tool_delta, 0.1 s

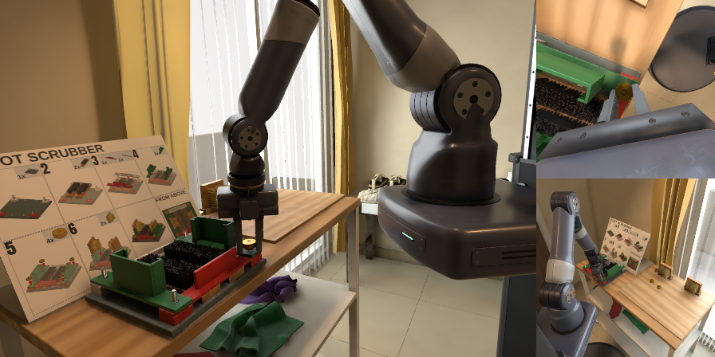R -53 261 619, -4 99 12, 99 3 12, 26. Base. Camera 314, -1 20 98, 100 6 0

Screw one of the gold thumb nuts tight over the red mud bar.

R497496500501498558474 B500500500
